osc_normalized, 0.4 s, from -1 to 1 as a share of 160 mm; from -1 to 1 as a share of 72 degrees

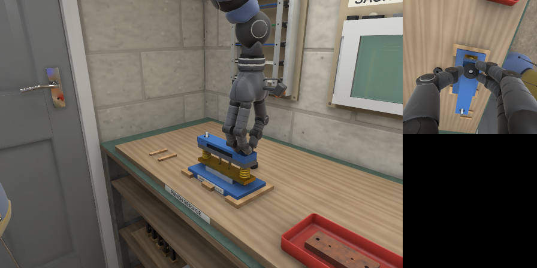R 751 -2 924, 0 0 -100, -89 -45 0, 24, tips 0 -24 177, 15 21 178, -15 24 178. Camera 450 -556 1170, 29 90 -34, 95 -32 -2

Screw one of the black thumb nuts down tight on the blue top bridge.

[-0.007, 0.000, 0.000, -0.005, 0.000, -0.607, 0.88, 0.000, 0.000, 0.000, 0.000, 0.000, 0.000, 0.000, 0.000, 0.000]
